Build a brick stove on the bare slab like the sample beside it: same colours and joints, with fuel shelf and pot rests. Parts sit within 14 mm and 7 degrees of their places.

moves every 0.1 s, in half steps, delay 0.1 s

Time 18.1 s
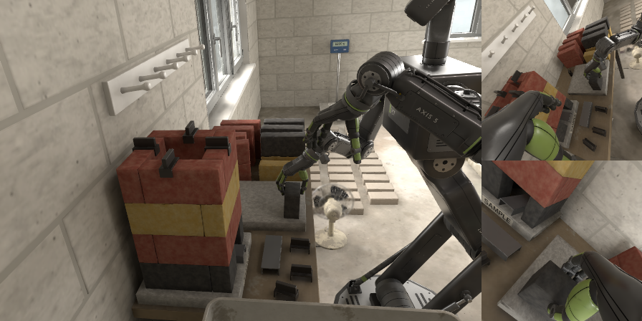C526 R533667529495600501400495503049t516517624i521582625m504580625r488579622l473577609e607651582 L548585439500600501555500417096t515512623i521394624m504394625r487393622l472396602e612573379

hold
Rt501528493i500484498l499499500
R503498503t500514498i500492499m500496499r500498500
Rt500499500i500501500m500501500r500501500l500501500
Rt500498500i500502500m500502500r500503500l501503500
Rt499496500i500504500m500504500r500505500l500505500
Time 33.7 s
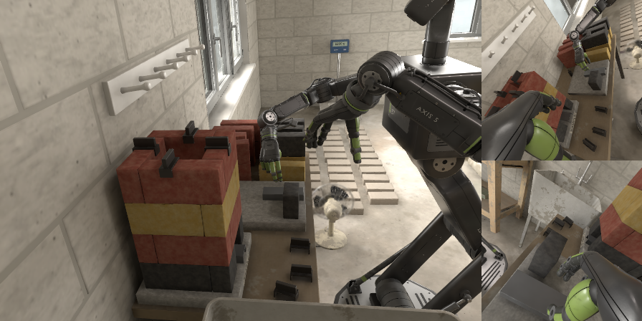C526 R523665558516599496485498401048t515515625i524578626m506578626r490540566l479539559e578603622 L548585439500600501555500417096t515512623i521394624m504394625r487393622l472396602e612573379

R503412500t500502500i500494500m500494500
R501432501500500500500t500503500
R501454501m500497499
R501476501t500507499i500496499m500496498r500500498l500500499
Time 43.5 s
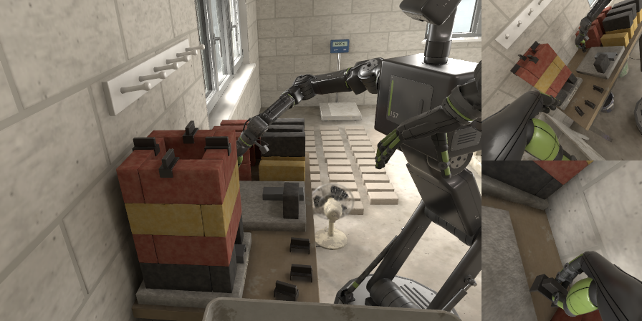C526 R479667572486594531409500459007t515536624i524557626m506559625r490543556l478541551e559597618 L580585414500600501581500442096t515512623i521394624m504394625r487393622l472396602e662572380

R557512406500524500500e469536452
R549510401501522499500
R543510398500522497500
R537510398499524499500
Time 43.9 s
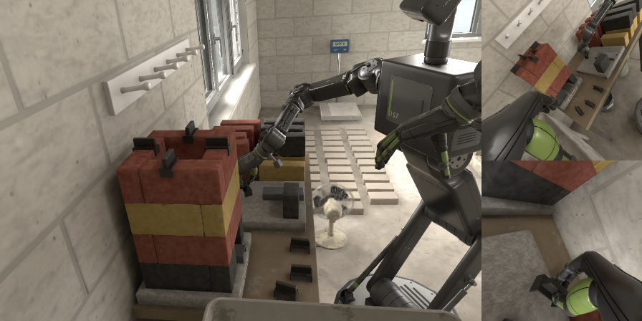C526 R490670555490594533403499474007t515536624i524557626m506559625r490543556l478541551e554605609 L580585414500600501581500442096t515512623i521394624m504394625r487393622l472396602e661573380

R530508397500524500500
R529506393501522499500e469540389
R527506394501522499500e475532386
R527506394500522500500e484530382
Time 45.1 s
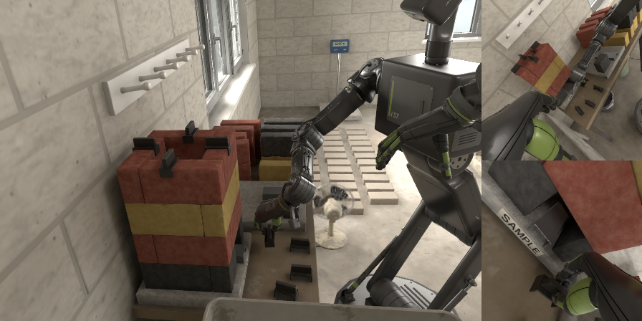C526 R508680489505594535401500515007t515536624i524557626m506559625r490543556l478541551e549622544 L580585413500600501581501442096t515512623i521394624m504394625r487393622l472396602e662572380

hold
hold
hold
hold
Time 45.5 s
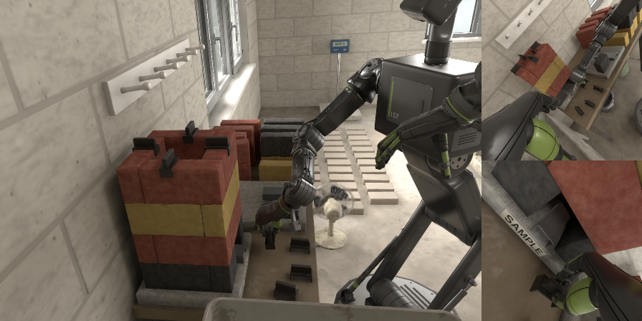C526 R508680489505594534401499515007t515536624i524557626m506559625r490543556l478541551e549623543 L580585413500600501581500442096t515512623i521394624m504394625r487393622l472396602e661572380

R501496501494500503500
R499494501489502503500
R497492503489504503500
R497490503489504503500
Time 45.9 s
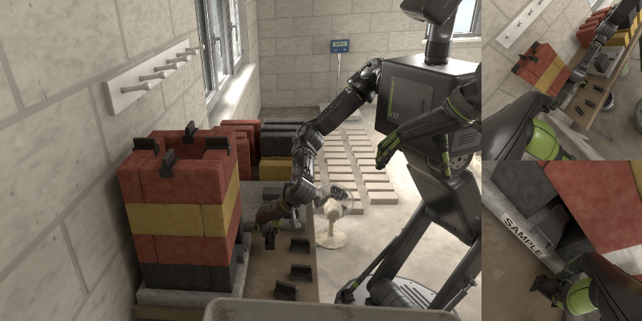C526 R508680488504595530401499516007t515536624i524557626m506559625r490543556l478541551e549623545 L580585413500600501581500442096t515512623i521394624m504394625r487393622l472396602e662572380

R499490501489504503500
R499492501490504505500
R499494501494502503500
hold
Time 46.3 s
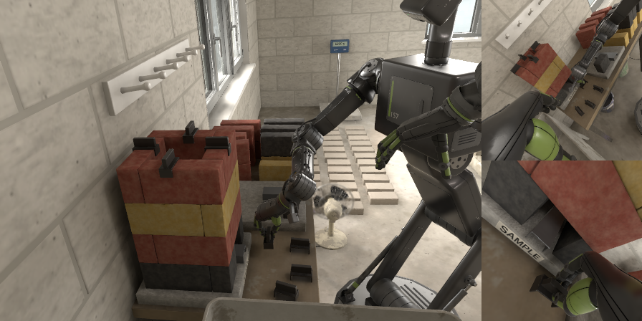C526 R507679488502597522402497519007t515536624i524557626m506559625r490543556l478541551e549624548 L580585413500600501581500442096t515512623i521394624m504394625r487393622l472396602e662572380

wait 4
R502496504
hold
hold
hold
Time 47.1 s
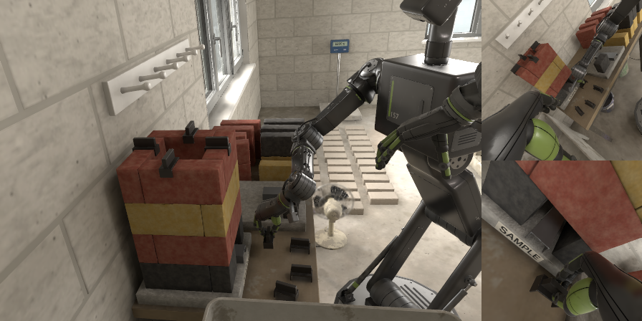C526 R507679488502597522402497519007t515536624i524557626m506559625r490543556l478541551e549624548 L580585413500600501581500442096t515512623i521394624m504394625r487393622l472396602e662572380

R501500501
R501502501
R503504503500498500500
R503504503
R500504503
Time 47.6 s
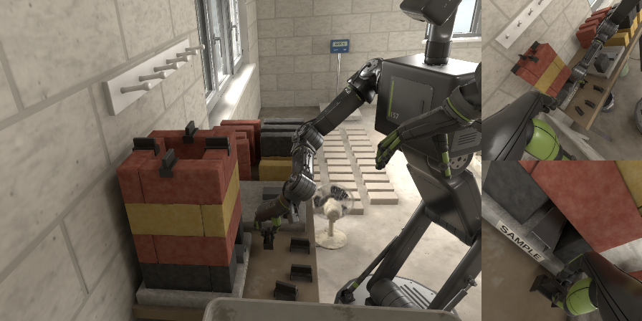C526 R507680488502597522402497518007t515536624i524557626m506559625r490543556l478541551e549624548 L580585413500600501581500442096t515512623i521394624m504394625r487393622l472396602e662572380

R501504501500498500500
R501504501
R501506501
R501508501
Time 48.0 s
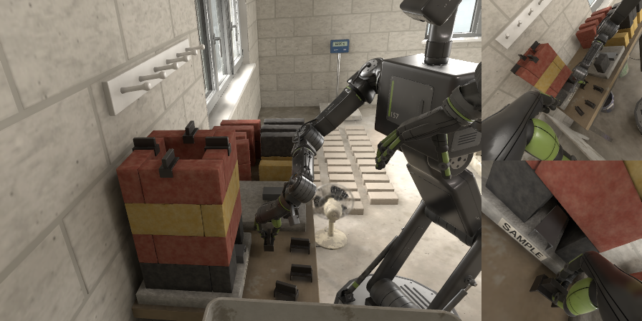C526 R507681488502597523402498517007t515536624i524557626m506559625r490543556l478541551e550625548 L580585413500600501581500442096t515512623i521394624m504394625r487393622l472396602e662572380

R502508504t503515495i498490496
R500508503
R500508503
R501506501
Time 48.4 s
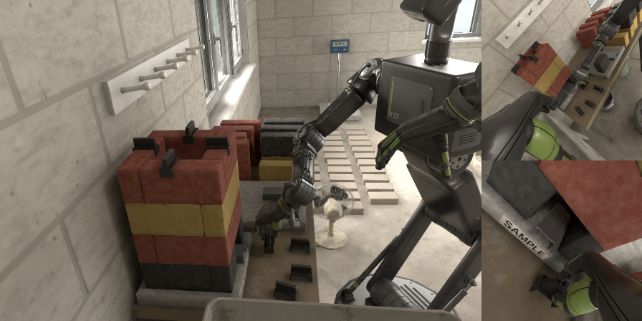C526 R507684489502597523402497517007t515536624i524557626m506558625r490543556l478541551e550626548 L580585413500600501581500442096t515512623i521394624m504394625r487393622l472396602e662572380

R501508501
R501508501
R503508503
R503508503
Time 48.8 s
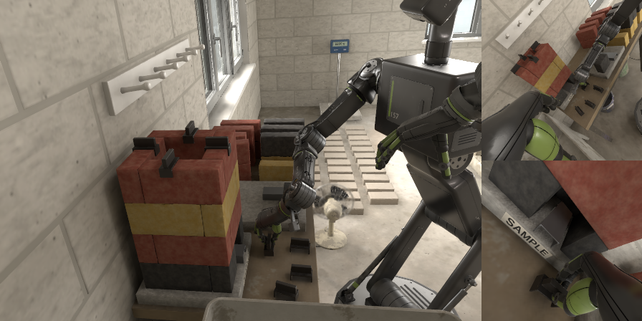C526 R507686488501597523402497517007t515536624i524557626m506558625r490543556l478541551e551627547 L580585413500600501581500442096t515512623i521394624m504394625r487393622l472396602e662572380

R500508503
R500506503
R501508501
R501508501
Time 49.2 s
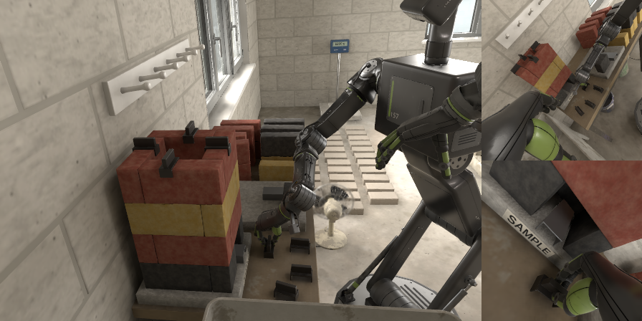C526 R507689488501597523402497517007t516535624i524557626m506558624r490543556l478541551e552627547 L580585413500600501581500442096t515512623i521394624m504394625r487393622l472396602e662572380

R500496503
R502496504
hold
hold
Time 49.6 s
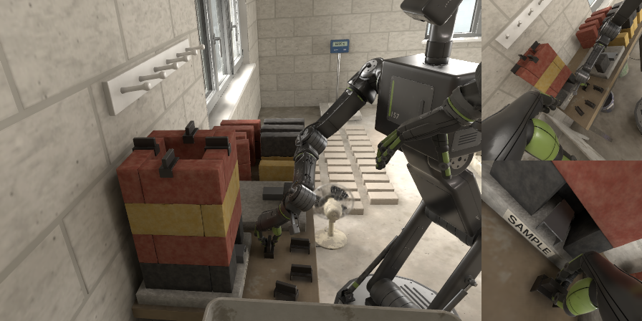C526 R507689488501597523402497517007t516535624i524557626m506558624r490543556l478541551e552627547 L580585413500600501581500442096t515512623i521394624m504394625r487393622l472396602e661572380

hold
hold
Rt501510497i499493498m500497499
Rt500503499i500498499m500499499
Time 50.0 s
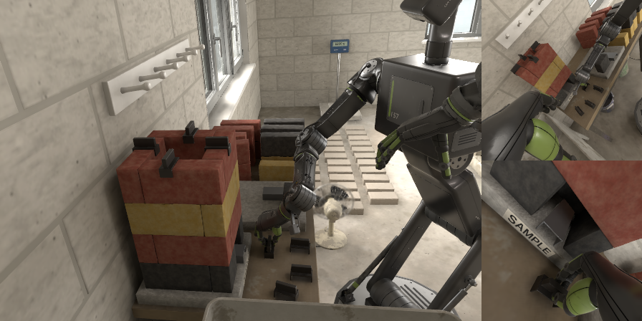C526 R507689488501597523402497517007t516535624i524557626m506558624r490543556l478541551e552627547 L580585413500600501581500442096t515512623i521394624m504394625r487393622l472396602e661572380

Rt500499500i500501500m500501500
Rt500497500i500504500m500503500
Rt500495500i500507500m500506500
Rt500489499i499512499m500512500r500499502l501498503
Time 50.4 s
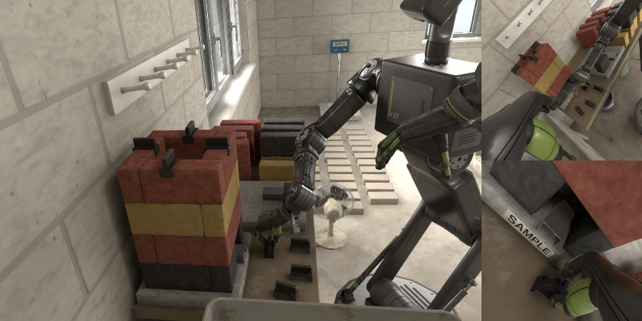C526 R507689488501597523402497517012t515533625i524559626m506560624r490543556l478541551e552627547 L580585413500600501581500442096t515512623i521394624m504394625r487393622l472396602e661572380

Rt500492500i500509500m500508501r500498506l501498505
Ri500505500r500498504l500499504
Rr500498506l500499502
Rr500499505l500500502
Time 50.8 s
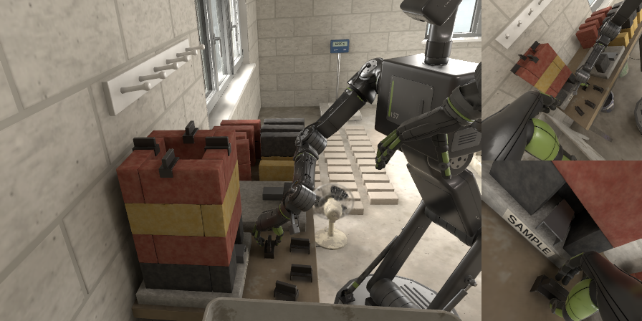C526 R507689488501597523402497517030t515524624i524569626m506569625r490541561l478540555e552627547 L580585413500600501581500442096t515512623i521394624m504394625r487393622l472396602e661572380

R501496501
R501486501
R500472503r500500501l500500502
R500460503r500500501
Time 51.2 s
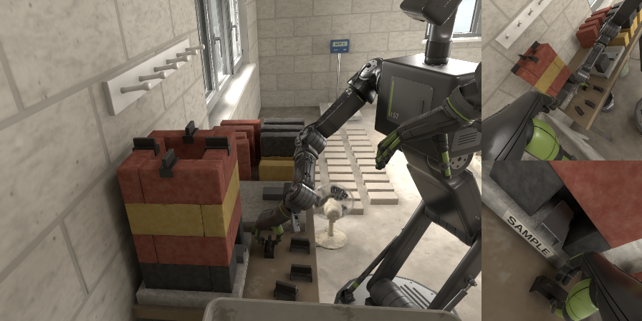C526 R507687488501597523402497517031t515524625i524569626m506569625r490540565l478539557e552627547 L580585413500600501581500442096t515512623i521394624m504394625r487393622l472396602e661572380

R502454504
R502460504l501500501
R500472503l501500501
R501484501
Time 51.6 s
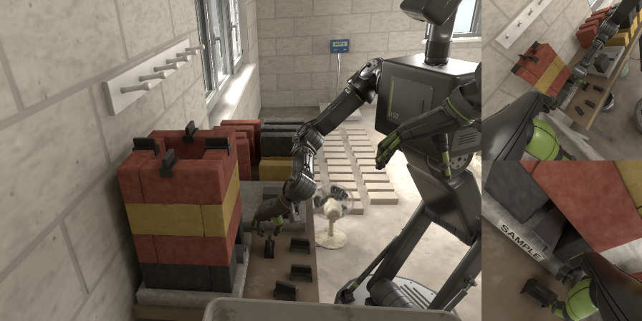C526 R507679489501597522402497517031t515524625i524569626m506569625r490540566l479539559e550625549 L580585413500600501581500442096t515512623i521394624m504394625r487393622l472396602e661572380

R501494501
hold
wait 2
Rt500496501i499506501m500495497
Rt500484502i497519502m499483485
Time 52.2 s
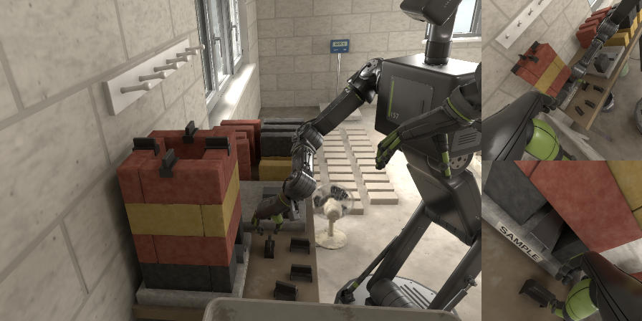C526 R507677489501597523402497517031t515524625i524569626m506569625r490540566l479539559e549625549 L580585413500600501581500442096t515512623i521394624m504394625r487393622l472396602e661572380

Rt500472500i495528500m499474465
Rt500470497i495529497m500482461
Rt500478496i494518496m501492467
Rm501499483
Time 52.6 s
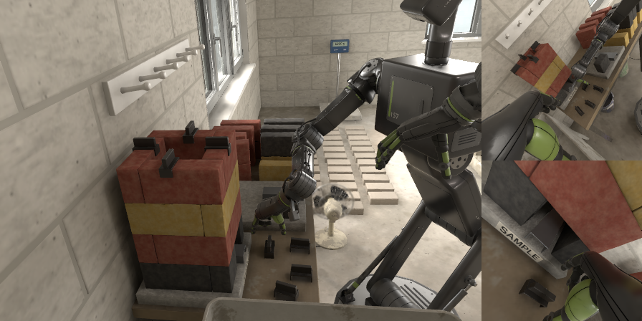C526 R507678489501597523402497517062t515495625i519601625m505544587r490540566l479539559e549625549 L580585413500600501581500442096t515512623i521394624m504394625r487393622l472396602e661572380

Rt500496499m501499492
Ri499501500m500500497
hold
R503490503t500516502i500484502
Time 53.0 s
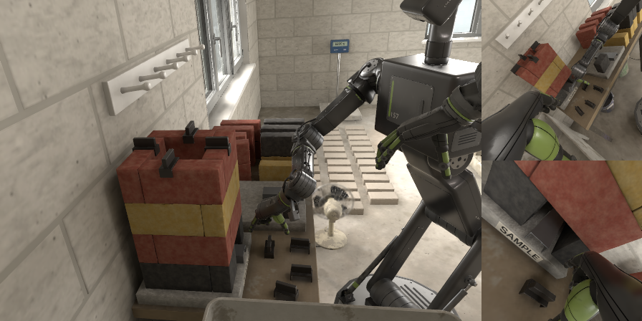C526 R507678489501597523402498517072t515488623i515606624m506543575r490540566l479539559e549625549 L580585413500600501581500442096t515512623i521394624m504394625r487393622l472396602e661572380

R509474508500498500500t500518502i500483502
R513460512500490500500t500516501i500485501
R516454515500478500500t500501500i500501500
R518456516500470500500t500506500i500494500m500500499r500500499l500500499e482482546
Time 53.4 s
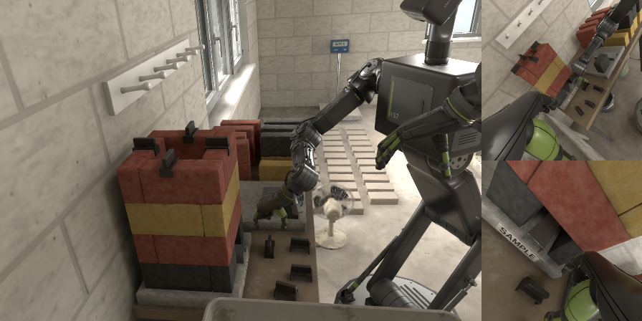C526 R509672490500597523401497512046t515505625i515589626m506544575r490540566l479539559e548624551 L580585413500600501581500442096t515512623i521394624m504394625r487393622l472396602e661572380

R518462516500466500500t500504500i500497500r499500500l500500501
R517464514500464500500t500504500i500498500r499500500
R517466514499464499500t500501500i500500499r500500501l500500501
R516466512500464500500t500506500i500494500m500500499r501500499l500500499
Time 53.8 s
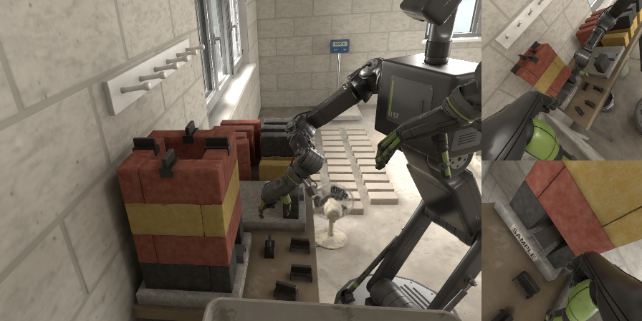C526 R513664493494597522401498485042t515508625i515587626m506544574r489540566l479539560e545621562 L580585413500600501581500442096t515512623i521394624m504394625r487393622l472396602e662572380

R516464512500464500500t501512499i501487499m500500497r501500497l501500497
R516464515499464501500t500501500i500498500m500500501r500500499l501500500
R516466515499464501500t500495500i500504500r500500501
R516466515500464500500e492472544
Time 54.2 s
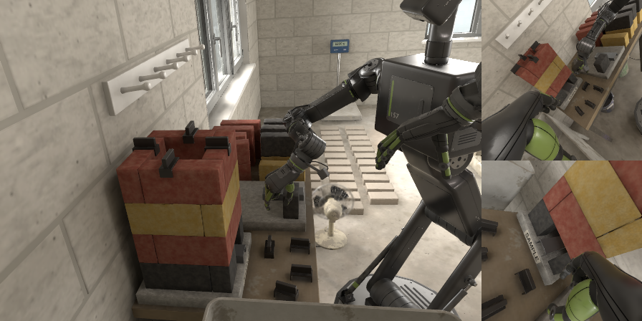C526 R516657495488597520409497459032t515514624i516579625m506543573r490540565l479539558e543617572 L580585413500600501581501442096t515512623i521394624m504394625r487393622l472396602e662572380

R516466515500464500500e493470543
R517466514500464500500t500499500e496472543
R517466514499464499500
R515466514499464499500
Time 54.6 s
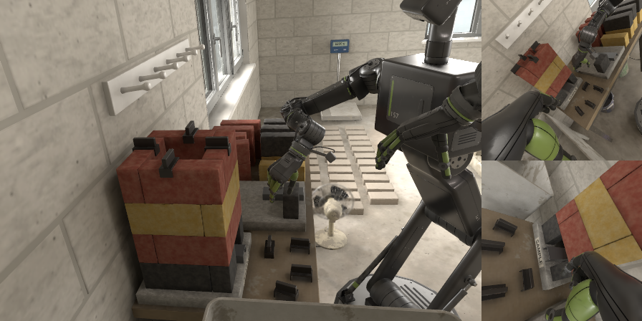C526 R520649497484597516424498435040t515509625i515584625m506544574r490540566l479539560e542611581 L580585413500600501581500442096t515512623i521394624m504394625r487393622l472396602e662572380

R516466515500464500500
R516466515500464500500
R516466515500464500500
R517466514500466500500
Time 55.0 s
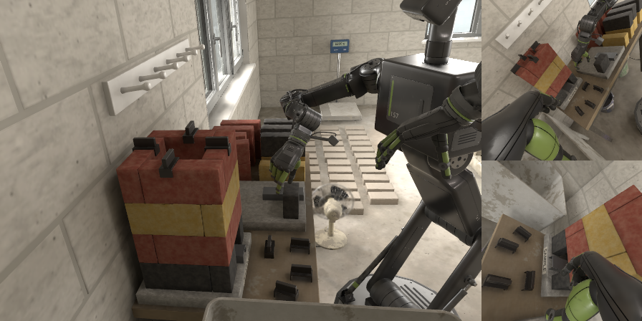C526 R523642500480597511444498417040t515509625i515584625m506544574r490540566l479539560e542605590 L580585413500600501581500442096t515512623i521394624m504394625r487393622l472396602e662572380

R516464515499466501500
R518464516500470500500
R518464516500480500500
R515470514500490500500
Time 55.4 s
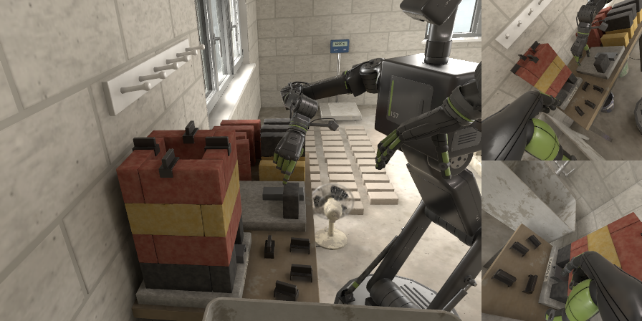C526 R526635503478597506465498406040t515509625i515584625m506544574r490540566l479539560e544599598 L580585413500600501581500442096t515512623i521394624m504394625r487393622l472396602e662572380

R509484508499496499500
hold
hold
hold
hold
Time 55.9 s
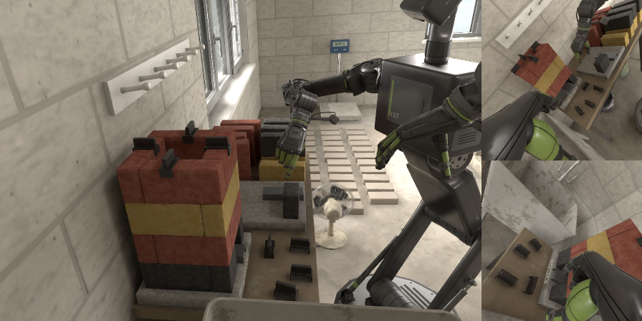C526 R527632504478597505468498405040t515509625i515584625m506544574r490540566l479539560e544597600 L580585413500600501581500442096t515512623i521394624m504394625r487393622l472396602e662572380

B500500498
B501498489
B503495475
R499500504500500500500 B506492461
R497500506 B507490449
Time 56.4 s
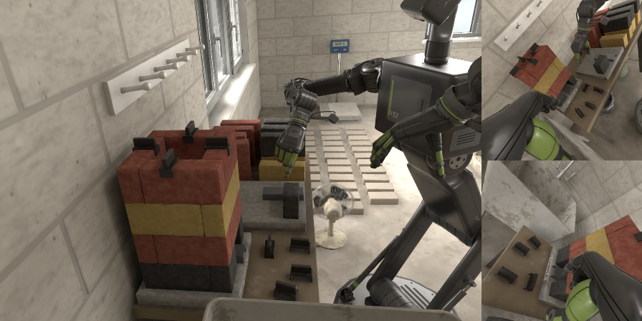C526 R527632508478597506465498406040t515509625i515584625m506544574r490540566l479539560e546597604 L577585416500600501579501439096t515512623i521394624m504394625r487393622l472396602e656572380

B508487439
B509486432
B509486429
B509485428
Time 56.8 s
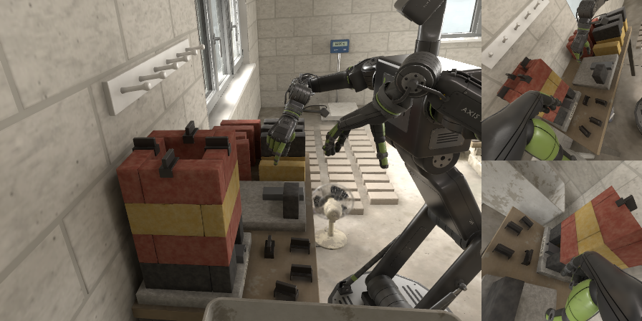C526 R522632529480597509451498413040t515509625i515584625m506544574r490540566l479539560e559597623 L557585430500600501569501428096t515512623i521394624m504394625r487393622l472396602e627572383

B509485431
B508487437
B507489444
B505491455
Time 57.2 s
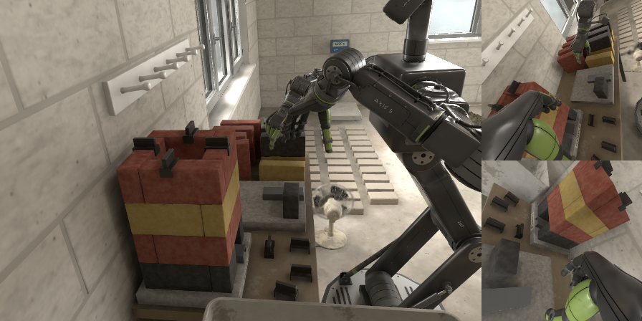C526 R523632561482598513432498427040t515509625i515584625m506544574r490540566l479539560e578597642 L534585457500600501550500413096t515512623i521394624m504394625r487393622l472396602e595572393

B504494468
B502497482
hold
hold
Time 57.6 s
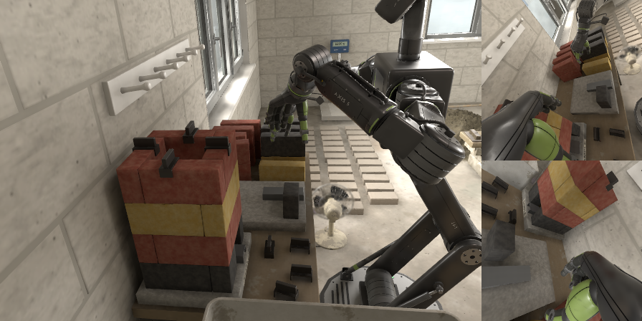C526 R526632575484598515425498434040t515509625i515584625m506544574r490540566l479539560e589597649 L526585471500600500541500409096t515512623i521394624m504394625r487393622l472396602e580572401

hold
hold
hold
hold
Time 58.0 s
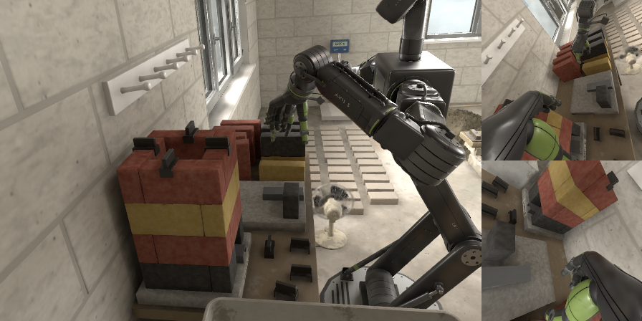C526 R526632575484597515425498434040t515509625i515584625m506544574r490540566l479539560e589597649 L526585470500600501541501409096t515512623i521394624m504394625r487393622l472396602e580572400

hold
hold
R505498518500496500500
R508500538499492499500
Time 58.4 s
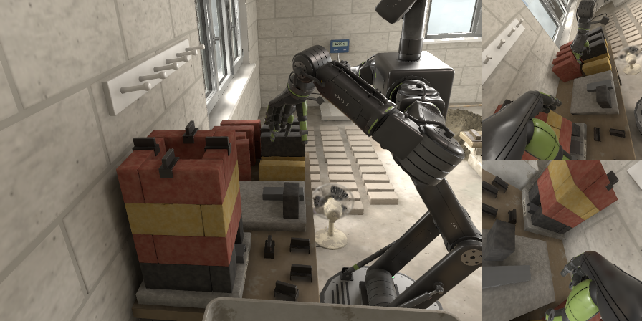C526 R526632575484597515425498434040t515509625i515584625m506544574r490540566l479539560e589597649 L526585470500600501541500409096t515512623i521394624m504394625r487393622l472396602e580572400

R512502555496484496500
R512502563496474493500
R511502568494470492500
R511502568494468492500
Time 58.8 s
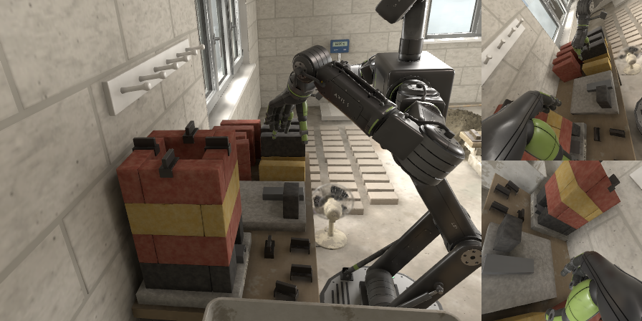C526 R528633585485598511433499426040t515509625i515584625m506544574r490540566l479539560e600593655 L526585470500600501541500409096t515512623i521394624m504394625r487393622l472396602e580572400

R509502566494468492500
R511502565495468490500
R512504566497466492500
R512504566497466492500
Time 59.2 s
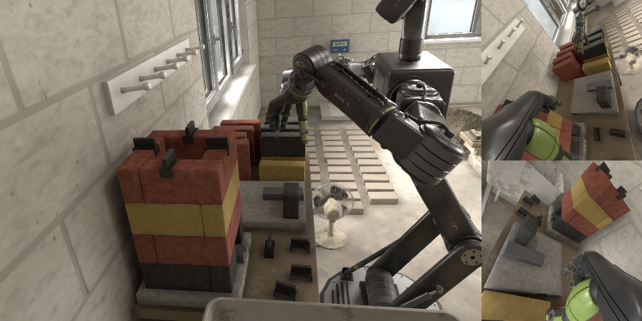C526 R530634600491599504452499412040t515509625i515584625m506544574r490540566l479539560e608590659 L526585470500600501541500409096t515512623i521394624m504394625r487393622l472396602e580572401

R511506565498468490500
R511506565498468490500
R512510569498474493500
R513516572500480494500
